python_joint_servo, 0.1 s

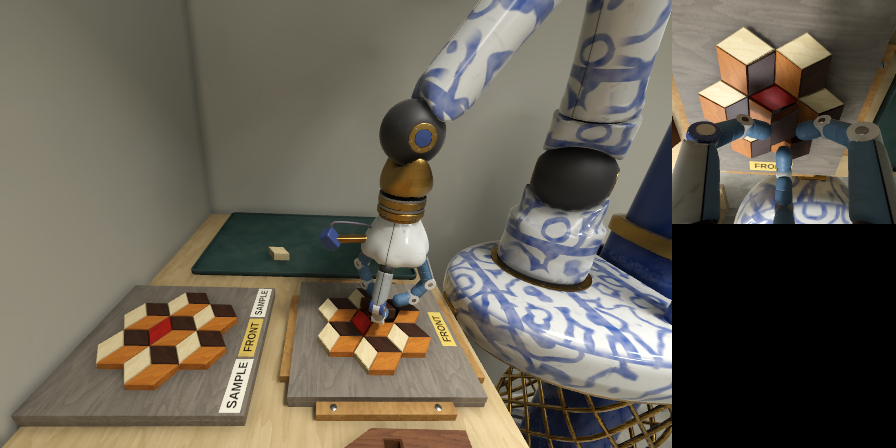R joints -52 16 -35 134 16 34 120, 360 107 46, 0 -1 -100, -43 -91 1, 26, tips 0 -24 133, 20 12 133, -15 9 130. Torso joints 510. Base. Camera 462 467 338, -5 -91 -41, -100 3 5
arm.servo_j([-0.904, 0.281, -0.610, 2.334, 0.274, 0.597, 2.093])
arm.gripper.move(0.026)
arm.move_thumb(0.000, -0.024, 0.133)
arm.move_index(0.020, 0.012, 0.133)
arm.move_middle(-0.015, 0.009, 0.130)
torso.move(0.510)
base.move(0.000, 0.000, 0.000)

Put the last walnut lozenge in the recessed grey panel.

arm.servo_j([-0.902, 0.283, -0.612, 2.337, 0.279, 0.593, 2.102])
arm.gripper.move(0.011)
arm.move_thumb(0.000, -0.020, 0.130)
arm.move_index(0.017, 0.006, 0.130)
